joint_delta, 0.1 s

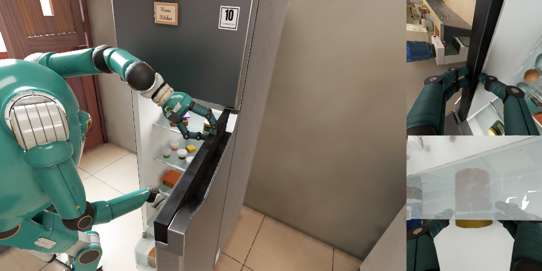R joints 22 4 -10 77 -64 -79 11, 427 -368 573, 33 -84 -43, 93 36 0, 75, tips 0 -47 146, 12 45 147, -12 45 146. L joints 142 -13 -73 50 63 -64 67, 437 -419 1076, 63 -48 -61, -49 37 -79, 15, tips 0 15 144, 12 -16 146, -12 -17 146. Torso joints 413. Camera 104 -850 1367, 52 71 -48, 83 -56 8

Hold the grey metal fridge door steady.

R500500500500500500500506t500495500i500502500m500502500 L500499500498500500500485t500497499i500503499m500503499
